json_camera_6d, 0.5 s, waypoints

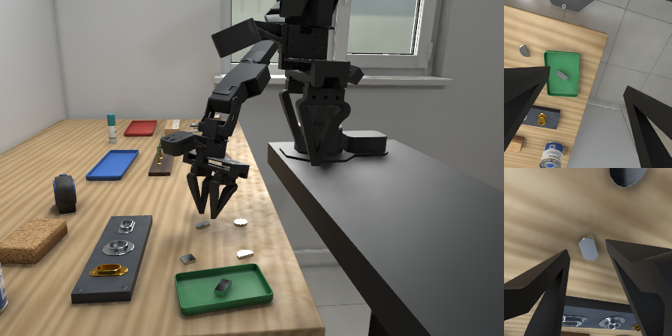R -85 79 777, -17 98 10, 71 20 -68, 33. L 64 -23 488, -4 96 27, 11 27 -96, 66. Camera 338, 2 -95 -30
{"right": {"position": [-0.085, 0.079, 0.777], "rotation": [0.688, 0.044, 0.724, 0.705, 0.197, -0.681], "gripper": 0.033}, "left": {"position": [0.064, -0.023, 0.488], "rotation": [0.993, 0.012, 0.114, 0.107, 0.274, -0.956], "gripper": 0.066}}

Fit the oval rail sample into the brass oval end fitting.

{"right": {"position": [-0.095, 0.097, 0.774], "rotation": [0.678, 0.032, 0.734, 0.715, 0.202, -0.669], "gripper": 0.033}, "left": {"position": [0.064, -0.023, 0.488], "rotation": [0.993, 0.013, 0.114, 0.106, 0.274, -0.956], "gripper": 0.066}}
